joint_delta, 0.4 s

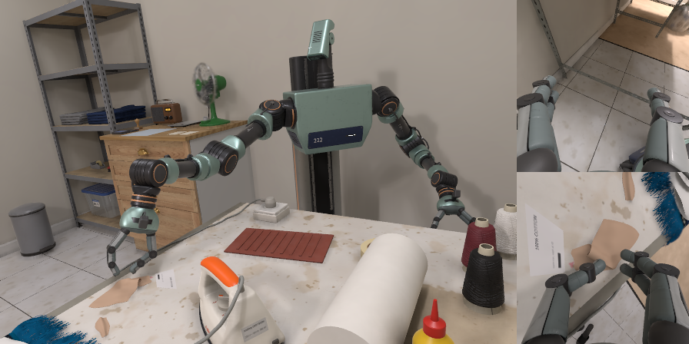R joints 57 47 38 21 -76 38, 599 -736 758, 34 -30 -89, 21 -90 38, 21, tips 0 -5 140, 12 33 147, -12 33 147. L joints -31 39 115 57 -23 68, 447 286 585, 76 -38 -53, -40 -91 8, 126, tips 0 75 145, 12 -74 147, -12 -74 147. Torso joints 467. Camera 1382 -541 1162, -95 17 -26, 20 97 -10

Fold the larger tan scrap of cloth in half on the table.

R500500500500500500479t500522486i500500500m500500500
